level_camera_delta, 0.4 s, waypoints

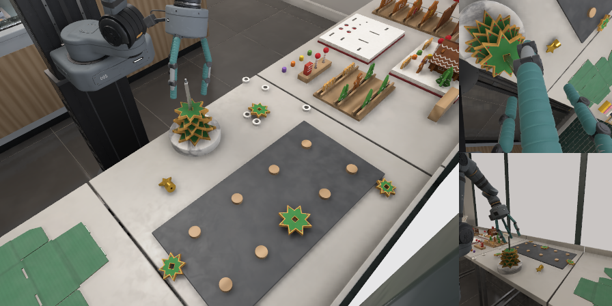R -139 522 654, -14 91 -39, 64 -22 -74, 90. Base. Camera 725, -3 77 64, 100 3 0

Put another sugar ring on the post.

R525450541500500501453
